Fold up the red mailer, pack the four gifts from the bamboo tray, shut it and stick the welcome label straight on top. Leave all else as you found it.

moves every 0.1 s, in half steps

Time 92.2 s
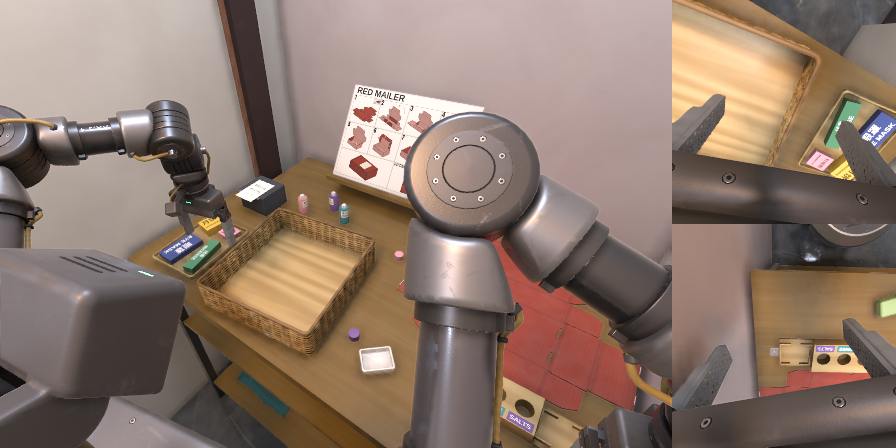C538 R575635287500600500407500538110e523548320 L416640415500600500407500537110e370560376

R500500500500500500460 L500500500500500500460
R497492488490502505460 L502500502500504502460
R492482470475504510460 L506500502500510504460
R485462451451508515460 L512502503503518508460
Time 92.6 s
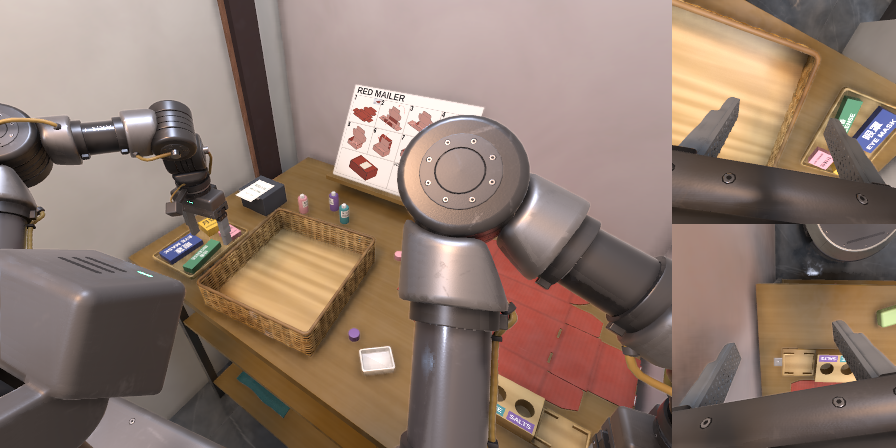C538 R574633284497600493408500539091e522549321 L417640416499600500408499540084e371559376

R480438435429512519460e467562552 L516502505503524510460
R478414435415516518460e471594570 L519502509503528512460
R478396445409518512460e479616574 L521502509503532514460
R482384465408520506460e485632571 L523504510505536516460
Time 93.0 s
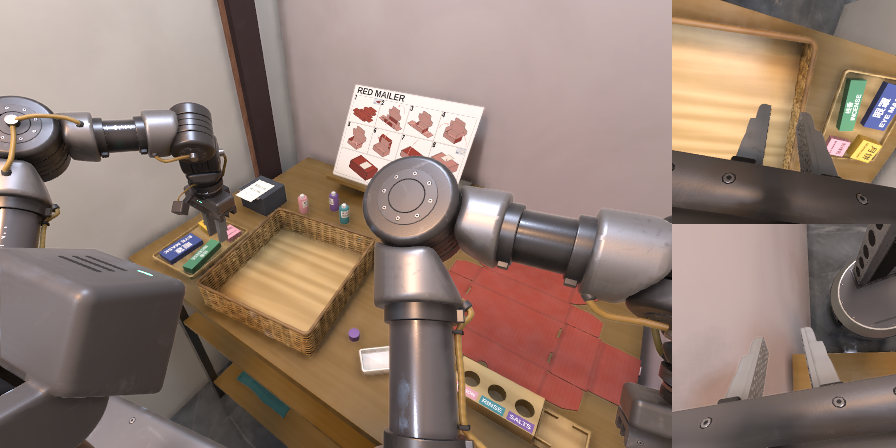C538 R570615271482577438412516545026e517565333 L421640417490599504420489559020e379557376

R481376485408520500466e494652565 L527502510505540518500
R479372511409518494500e504674556 L527502510503542518500
R479374538409518490500e519694543 L529502510503544518500
R478380566409518484500 L529504512505544518500
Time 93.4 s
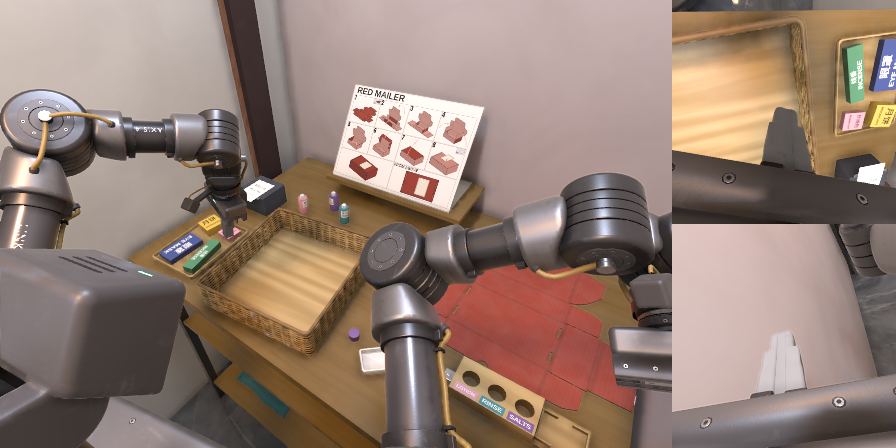C538 R566592273475536410418543539000e517597344 L426641419481598510439480577000e392555376

R476390588410518478500 L529502512505542518500
R475406608414514472500 L529502512505542518500
R474424622418510470500 L531500512505542518500
R475440632420504469500 L529500512505544518500
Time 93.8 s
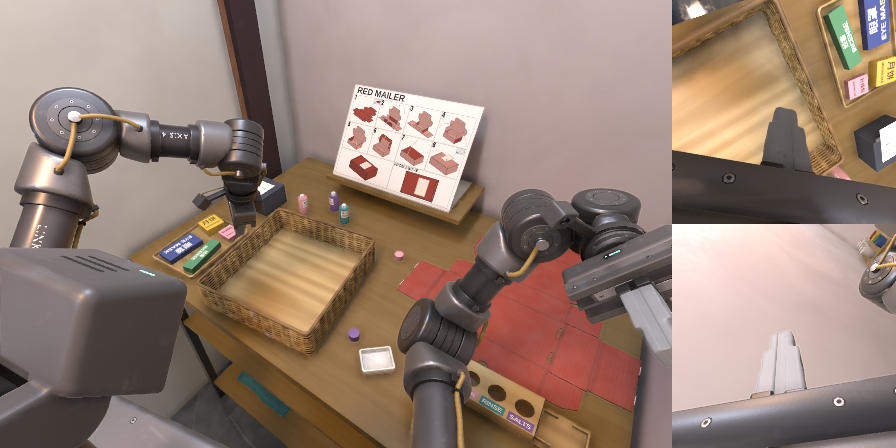C538 R561571296467481407434575508000e531634341 L433641422473594522472471591000e402555375

R477454638422502471500 L529500512503544518500e549494487
R480462642424500475500 L529502512503542518500e547494485
R480468642428502479500 L531502512505542518500
R480474644429506485500 L531502512505542518500
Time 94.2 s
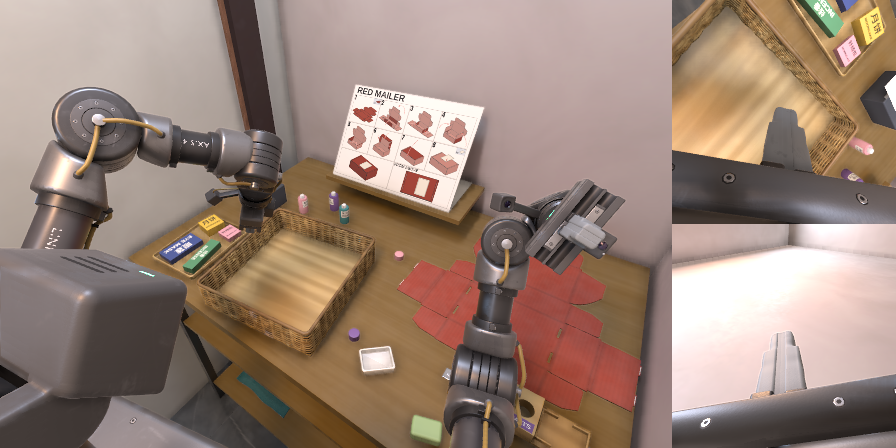C538 R556564325461445426448579468000e549649329 L439642425469589533504467594000e411554372

R476478646431512489500 L531500512505544518500
R472486648435522490500 L531500512505544518500e522508500
R468494649441530492500 L531500512505542518500
R464508649447540490500e583452456 L531502512505542518500
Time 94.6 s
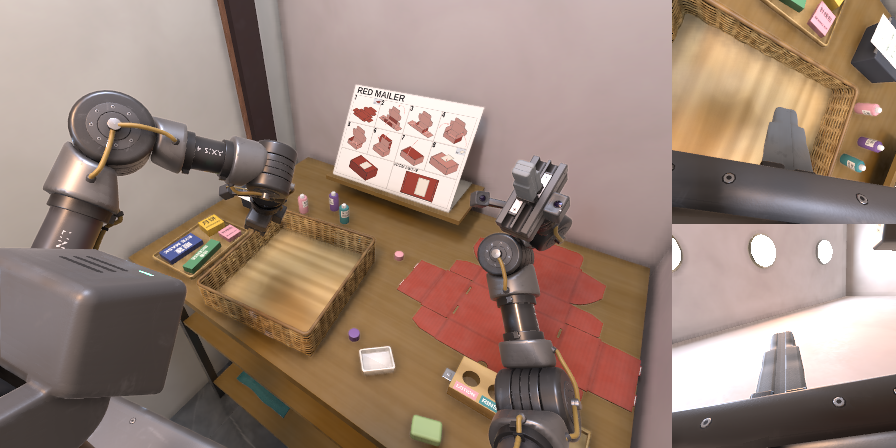C538 R550562354449423461445564445000e567647319 L445642427470584545536466587000e417555371

R462520647453548485500e577440461 L531502514505542518500
R464534643460556479500 L533502512503544518500e514506499
R465548639468562472500 L533502512503542518500e507512508
R463564635477566463500 L533502512505542518500
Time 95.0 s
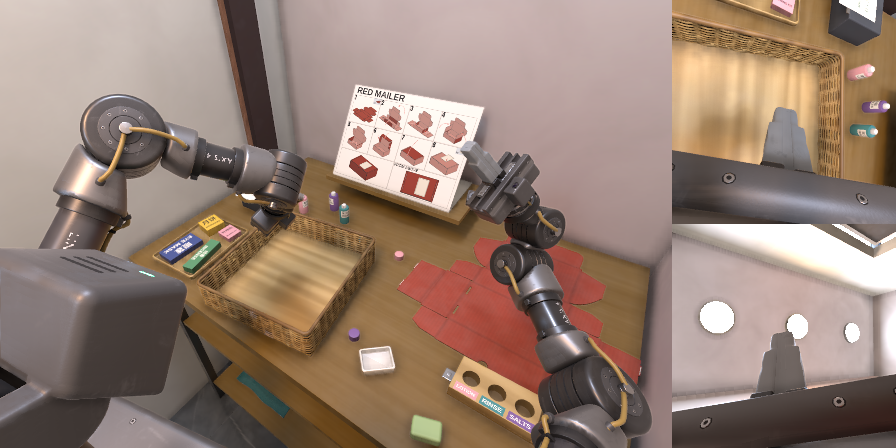C538 R543568379433426498436559451000e579635313 L451642429474580554561470573000e420556371

R463578631487568451500 L533502512505542518500
R462588617498564440500 L535502512505544518500e501512508
R463594603507558429500 L535500512505544516500e491518515
R462598589515548421500 L533502512503544516500e487520519
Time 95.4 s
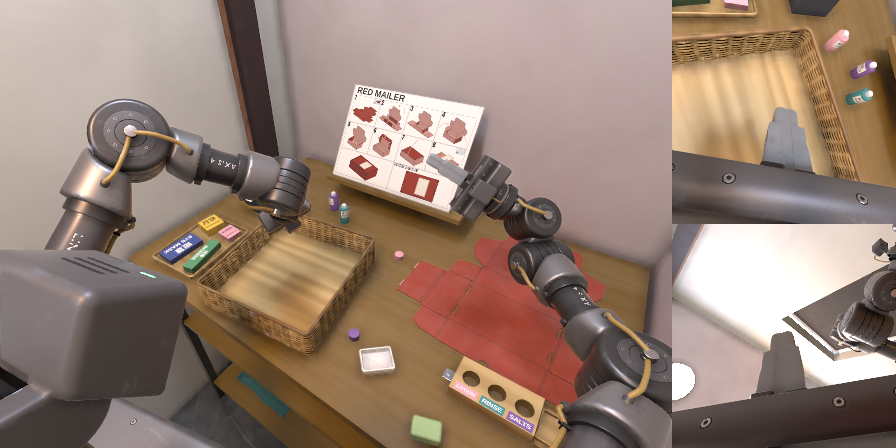C538 R534588404415460535451585478000e584619312 L459643432484575565586478547000e421558372

R461596575518534415500 L533502512503542518500e493514513
R466594562520522410500 L535502510505542518500e493516515
R471592552520510408500 L537504510505542518500e489518515
R481586549518502409500 L533502510505540516500e489512513
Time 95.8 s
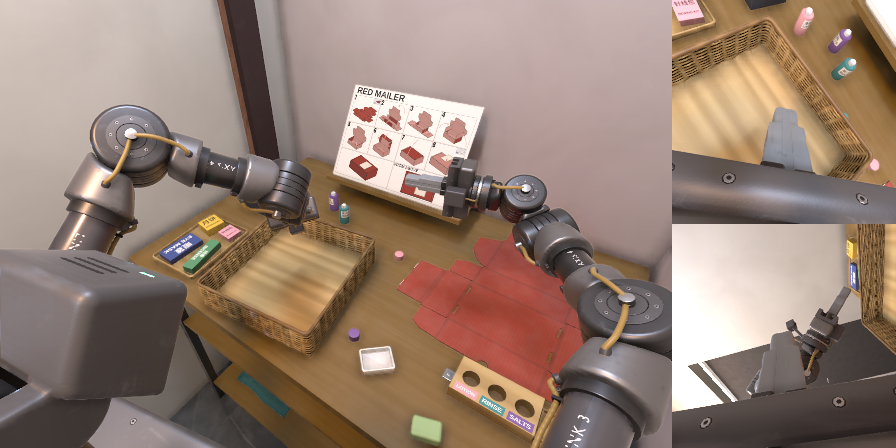C538 R528607416411509544508600495000e579599317 L466643434495571570598489519000e419561375

R488582555514498409500 L531502508503538514500e489510511
R501578570510502409500e413430550 L524502506503532512500e485514515
R514576589506508411500e398452557 L520502505503526510500e485516515
R520560593503516428500 L516500505503522508500e489512511
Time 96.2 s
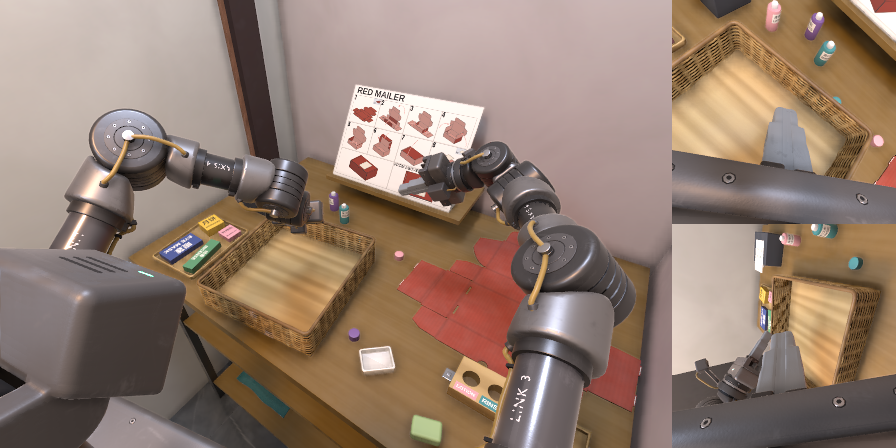C538 R529622432432556548563577501000e562587327 L471643435504570572600497498000e417564378

R518542581503520454500 L514502505503518508500e491510509
R512524555502518476500 L510502503502512506500e492508507
R508512526
L504498498500502500500
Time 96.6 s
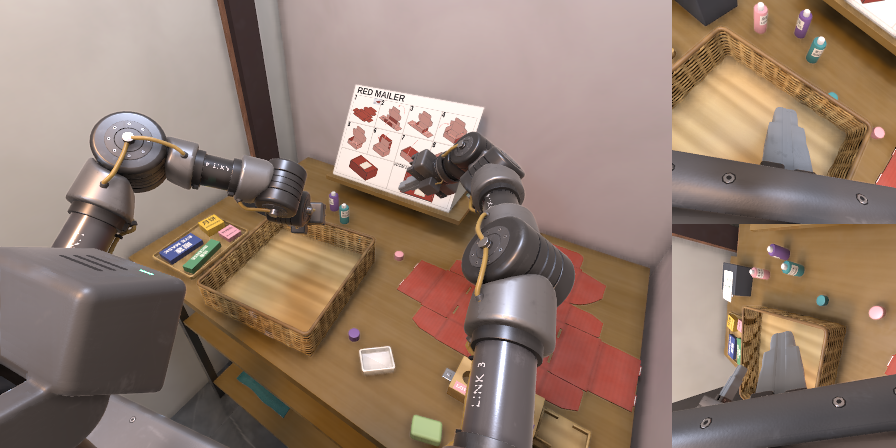C538 R531627441446565554575566495000e550589334 L473644436507569572600500490000e416566379

hold
hold
L498500500
hold
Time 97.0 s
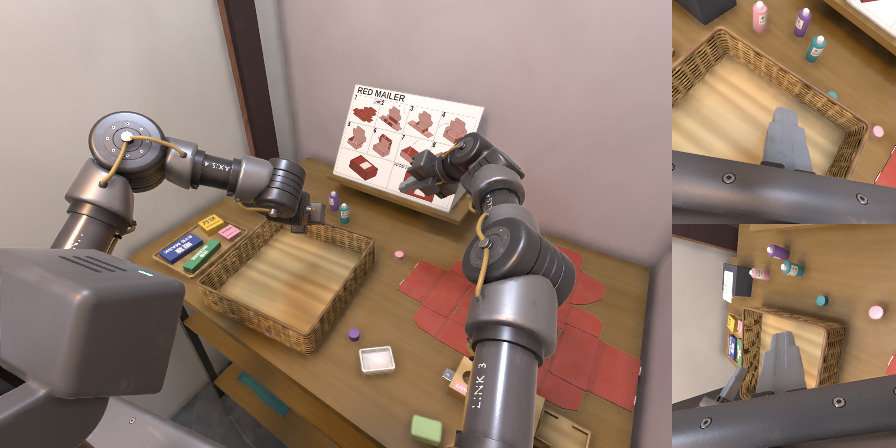C538 R531627441446565554575566495000e550589334 L473644436507569572600500490000e415565379

B500500503
B500500511
R498500500 B500500523
R494500502 L496500500 B500500535
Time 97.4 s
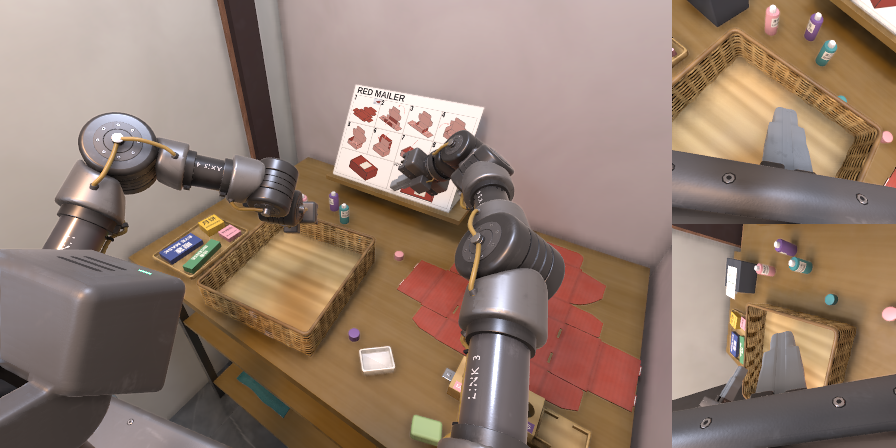C538 R524627444444564552574567498000e548589338 L465644437504569572600500495000e412565378

R490500503 L492500503 B500500545
B500500555
L496500500 B500500563
R498498500 B500500570
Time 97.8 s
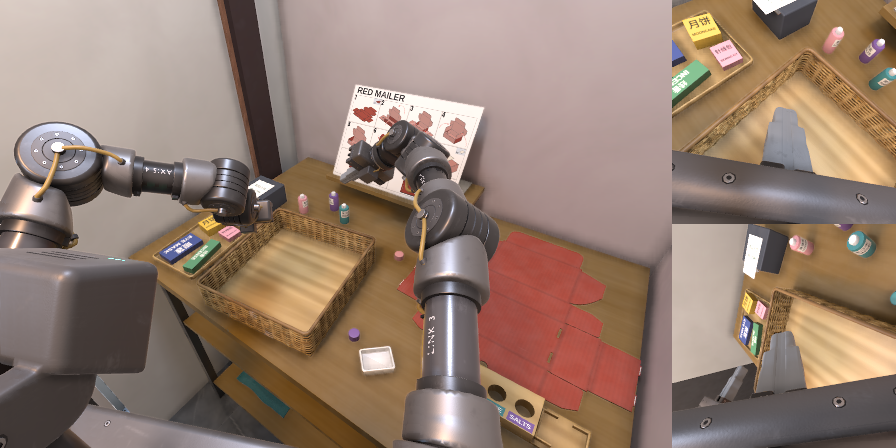C538 R495627454437565543574567509000e534589353 L439644438494569572600500509000e393565371

L498500498 B500500574
B500500578
B500500579
R500500498 L500498498 B500500581
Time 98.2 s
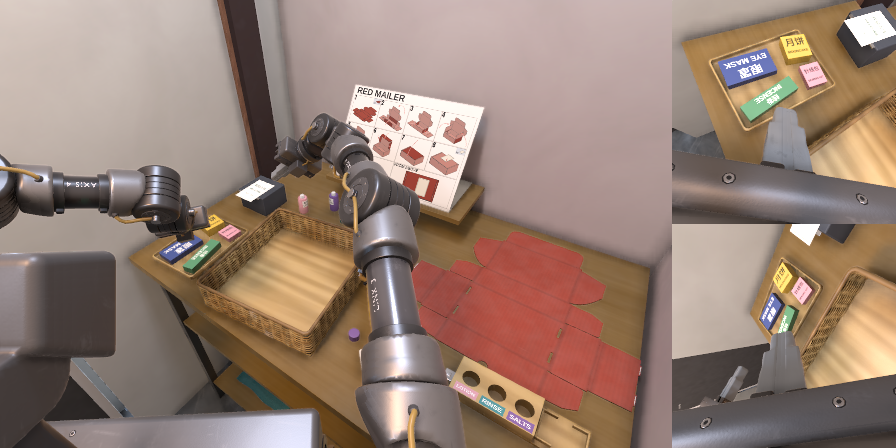C538 R444627460428565525569567527000e510589370 L393644430476569568594500534000e369565357

B500500579
B500500575
B500500571
B500500563
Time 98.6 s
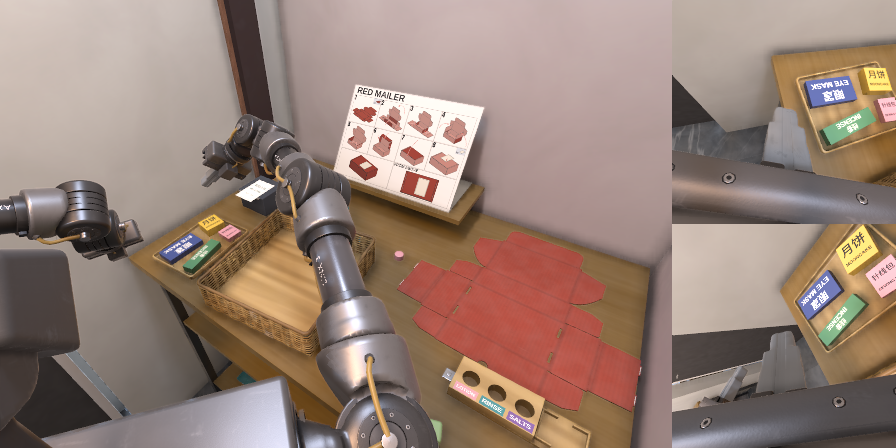C538 R400627455424565509562566542000e483589382 L357644415462569561584500553000e349565337

R504498500 B500500555
B500500546
L504500502 B500500537
R504500502 L504500502 B500500525
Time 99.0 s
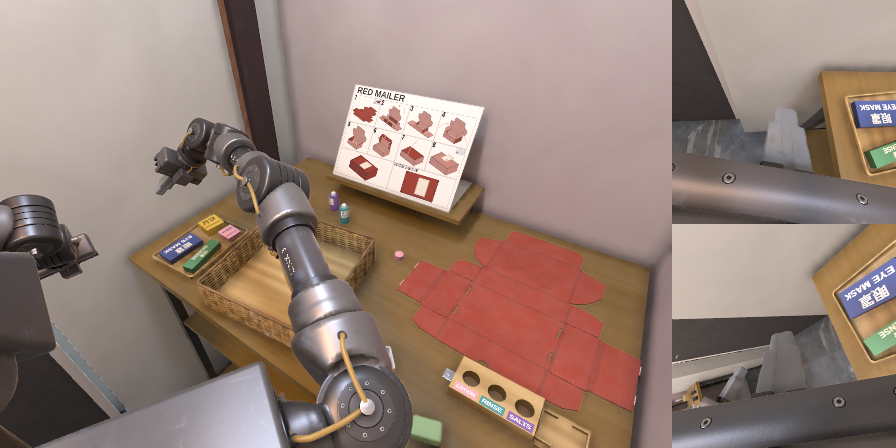C538 R375627447424565500556566549000e466589386 L338644402454569556577500564000e339565322

L504500502 B500500513
R506500504 L506498502 B504500504
R506498502 B515500500
B530500499
